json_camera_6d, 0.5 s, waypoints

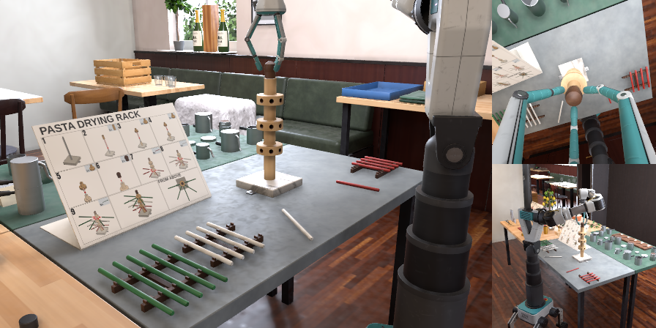R 71 -282 1273, 1 96 29, 100 0 -2, 45, tips 0 -29 200, 25 14 199, -25 15 200. Base. Camera 470, -1 -96 -29
{"arm": {"position": [0.071, -0.282, 1.273], "rotation": [0.016, -0.295, 0.956, 1.000, -0.005, -0.018], "gripper": 0.045, "thumb": [0.000, -0.029, 0.200], "index": [0.025, 0.014, 0.199], "middle": [-0.025, 0.015, 0.200]}, "base": [0.000, 0.000, 0.000]}

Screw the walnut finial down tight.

{"arm": {"position": [0.071, -0.282, 1.272], "rotation": [-0.948, -0.086, 0.306, 0.317, -0.280, 0.906], "gripper": 0.045, "thumb": [0.000, -0.029, 0.200], "index": [0.024, 0.015, 0.199], "middle": [-0.025, 0.014, 0.200]}, "base": [0.000, 0.000, 0.000]}
